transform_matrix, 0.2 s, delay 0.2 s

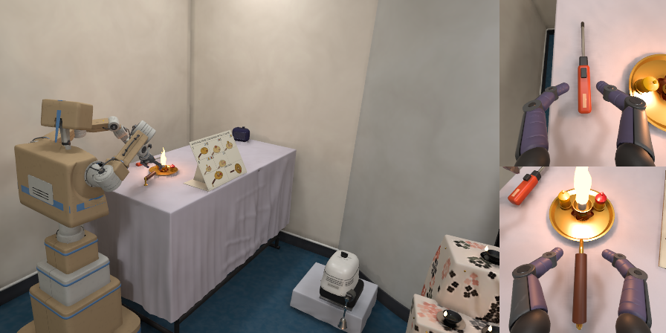R 560 -6 990, 67 24 -71, 34 -94 0, 61, tips 0 -39 146, 0 39 147. L 688 242 991, 67 1 -74, 1 -100 0, 42, tips 0 30 146, 0 -29 146. Base. Camera -935 -1582 1765, 81 49 -33, 53 -84 6
right matrix: 0.666 0.338 0.665 0.560 0.242 -0.941 0.236 -0.006 0.706 0.004 -0.708 0.990; gripper: 0.061; thumb: 0.000 -0.039 0.146; index: 0.000 0.039 0.147
left matrix: 0.745 0.008 0.667 0.688 0.005 -1.000 0.007 0.242 0.667 -0.002 -0.745 0.991; gripper: 0.042; thumb: 0.000 0.030 0.146; index: 0.000 -0.029 0.146
base: 0.000 0.000 0.000

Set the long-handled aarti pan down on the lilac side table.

right matrix: 0.579 0.346 0.738 0.559 0.213 -0.938 0.272 -0.005 0.787 0.000 -0.617 0.974; gripper: 0.052; thumb: 0.000 -0.034 0.146; index: 0.000 0.034 0.147
left matrix: 0.702 -0.111 0.703 0.673 -0.076 -0.994 -0.081 0.243 0.708 0.004 -0.706 1.025
